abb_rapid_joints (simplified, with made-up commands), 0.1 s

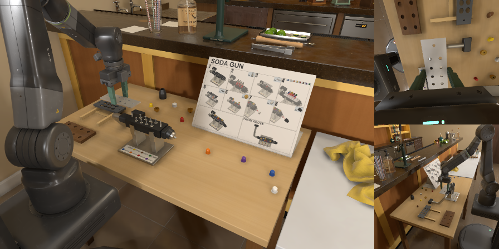R joints -24 23 103 0 55 -66, 438 96 952, 0 0 -100, 100 -1 0, 54. Torso joints 428. Base. Camera -220 -609 1416, 72 44 -54, 51 -86 -2
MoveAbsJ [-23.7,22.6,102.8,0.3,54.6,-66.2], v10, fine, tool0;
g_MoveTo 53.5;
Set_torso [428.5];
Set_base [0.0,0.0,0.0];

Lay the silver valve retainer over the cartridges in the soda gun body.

MoveAbsJ [-16.6,20.9,105.4,-0.2,53.8,-73.0], v400, fine, tool0;
g_MoveTo 43.5;
Set_base [0.0,-0.1,0.0];
